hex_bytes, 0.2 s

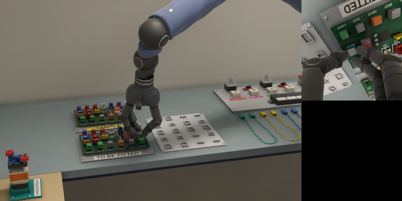R -41 733 1494, -9 98 18, -97 -12 21, 11, tips 0 -18 176, 15 20 177, -15 11 177. Base. Camera 774, 0 39 92, 100 1 0

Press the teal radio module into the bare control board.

7EE81A7E0821843814EBC80080080080080F80C800800800800800800
